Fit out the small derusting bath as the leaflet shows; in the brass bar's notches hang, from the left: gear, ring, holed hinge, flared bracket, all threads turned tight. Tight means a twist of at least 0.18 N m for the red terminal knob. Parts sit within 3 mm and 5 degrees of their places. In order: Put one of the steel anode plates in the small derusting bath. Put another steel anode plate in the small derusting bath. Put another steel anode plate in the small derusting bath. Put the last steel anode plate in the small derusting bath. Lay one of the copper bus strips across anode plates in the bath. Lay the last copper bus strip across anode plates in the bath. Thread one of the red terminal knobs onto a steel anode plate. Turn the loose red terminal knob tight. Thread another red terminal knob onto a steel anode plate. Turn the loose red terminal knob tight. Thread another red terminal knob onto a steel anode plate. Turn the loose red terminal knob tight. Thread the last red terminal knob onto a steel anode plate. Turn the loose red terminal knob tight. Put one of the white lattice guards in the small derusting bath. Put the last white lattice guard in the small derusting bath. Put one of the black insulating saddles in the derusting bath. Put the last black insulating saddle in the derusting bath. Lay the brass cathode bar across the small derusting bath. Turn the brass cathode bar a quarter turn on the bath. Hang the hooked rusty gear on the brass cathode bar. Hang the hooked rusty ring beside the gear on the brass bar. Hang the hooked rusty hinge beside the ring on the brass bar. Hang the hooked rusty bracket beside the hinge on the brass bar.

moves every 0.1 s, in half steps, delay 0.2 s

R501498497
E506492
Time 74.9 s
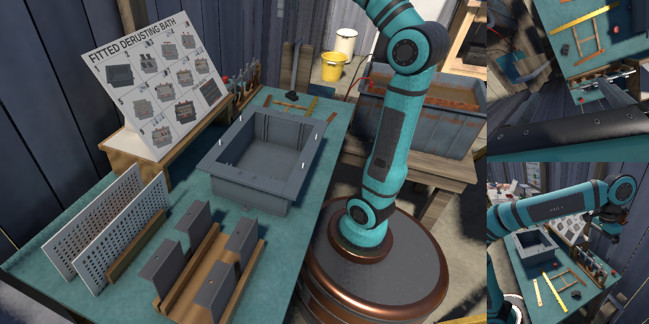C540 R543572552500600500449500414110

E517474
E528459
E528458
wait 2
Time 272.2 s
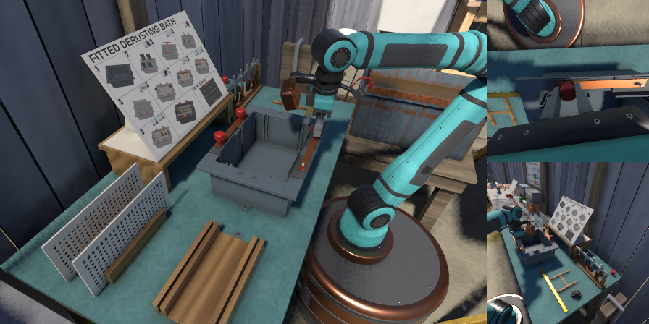C540 R556620428500600500467500405026

R500498500500656500500
R500498500500656500500
R500498500500656500500
R500498500500656500500
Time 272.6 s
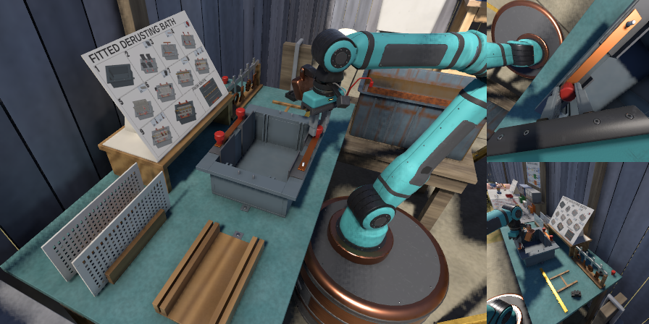C540 R556620428500600500409500459026

R500498500500656500500
R500498500500654500500
R500498500500654500500
R500498500500648500500
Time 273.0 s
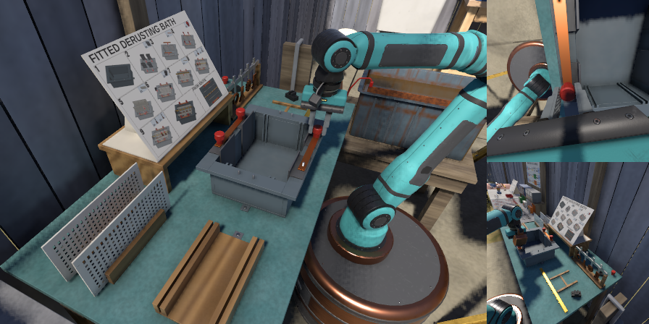C540 R556620428500600500407500537026

R500498500500610500500
R500498500500568500500
hold
hold
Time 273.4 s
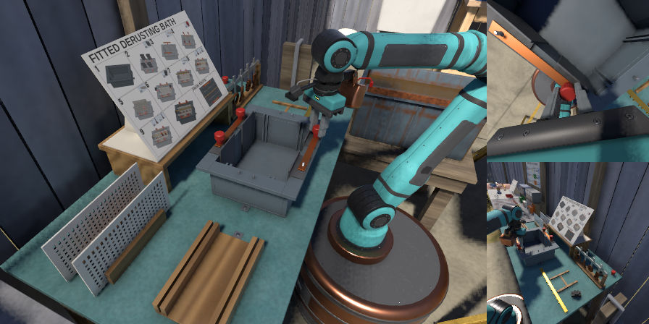C540 R556620428500600500454500589026

hold
hold
R500498500500500500510
hold
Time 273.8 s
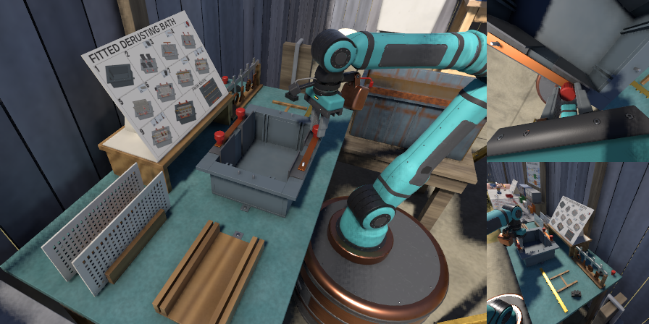C540 R556620428500600500461500592026

hold
hold
R501498498500492500500
R501498498500456500500
R501498498500414500500
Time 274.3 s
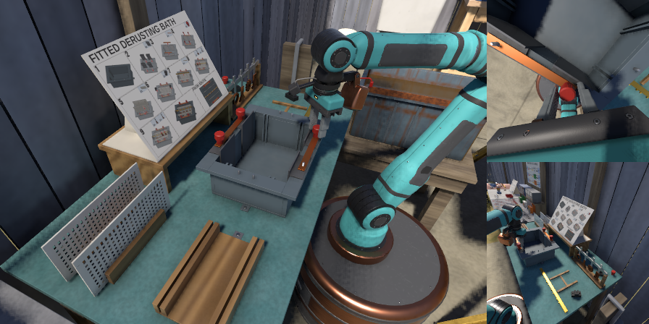C540 R556620428500600500461500592036

R501498498500378500500
R501500498500360500500
R501500499500354500500
R502500499500352500500
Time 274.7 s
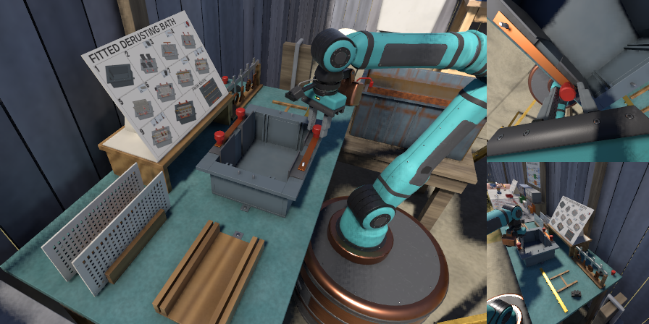C540 R556620428500600500434500575036

R502498499501350502500
R502498499501350502500
R500498500500350502500
R500498500500350500500
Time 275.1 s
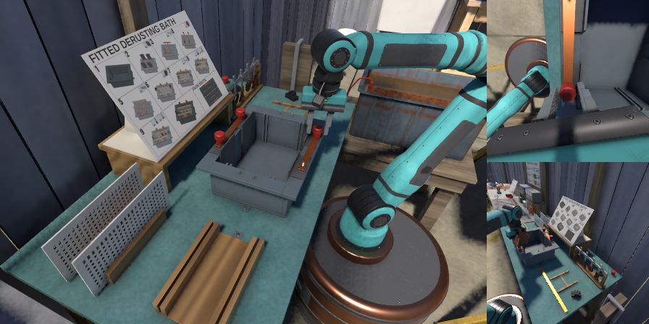C540 R556620428500600500400500508036

R501498498500350500500
R501498498500350500500
R501500498500350500500
R502500499500350500500
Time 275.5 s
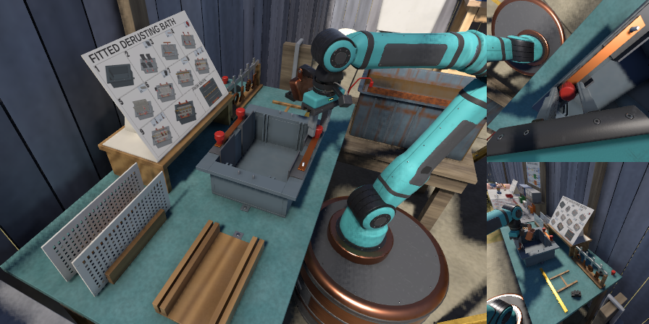C540 R556620428500600500424500435036

R500500500500350500500
R500498500500350500500
R500498500500350500500
R500498498498350500500
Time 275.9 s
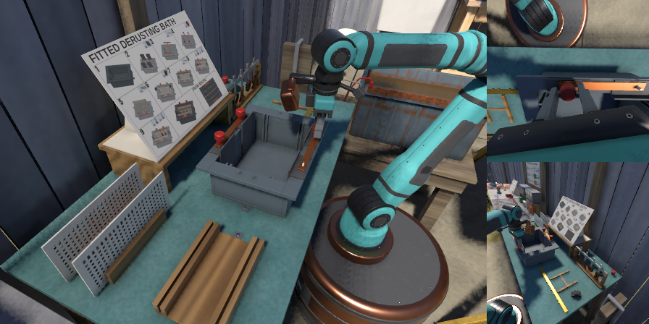C540 R556620428500600500492500400036

R501498498498350499500
R501498498500352500500
R501498498500352500500
R502500499500350500500
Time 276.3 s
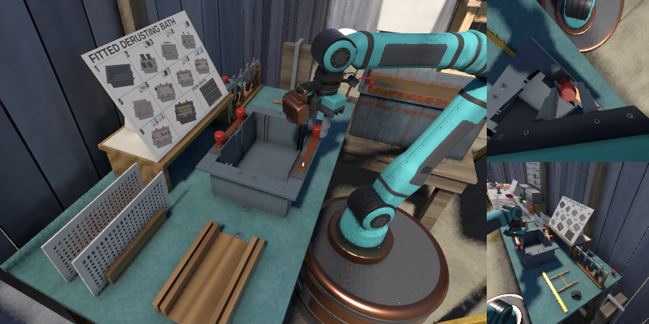C540 R556620428500600500565500424036

R502500499500350500500
R500500500500350500500
R500498500500350500500
R500498500500354500500
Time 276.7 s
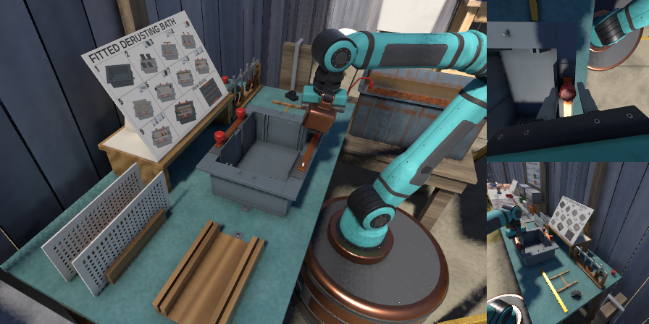C540 R556620428500600500600500492036

R501498498500376500500
R501498498500406500500
R501500498501442498500
hold
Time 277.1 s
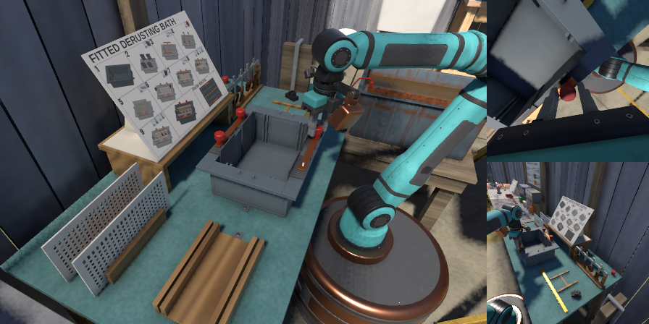C540 R556620428499600500578501563036

hold
R500498500500496500500
hold
R502498499500500500464
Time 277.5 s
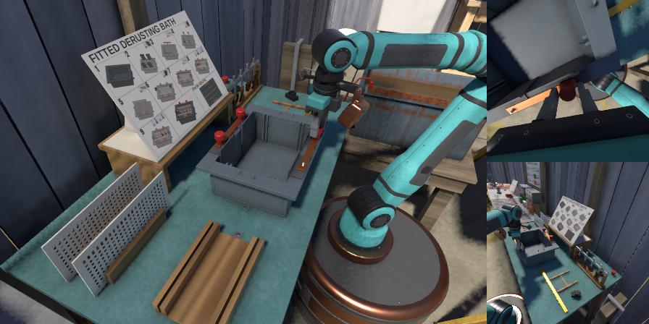C540 R556620428500600500560500580036

hold
R500498497500500500500
hold
R502498499500508500500
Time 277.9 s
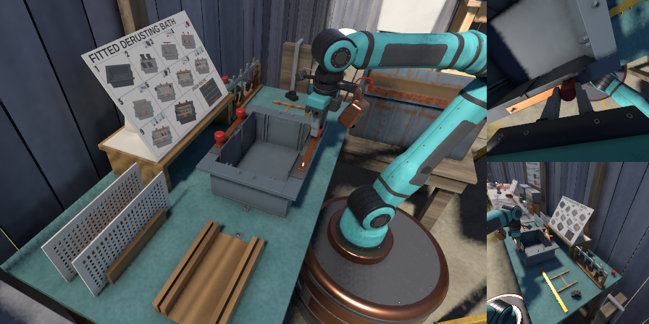C540 R556620428500600500559500580027

R502498499500544500500
R502498499500588500500
R502498499500626500500
R501498499500644500500
R501498498500652500500
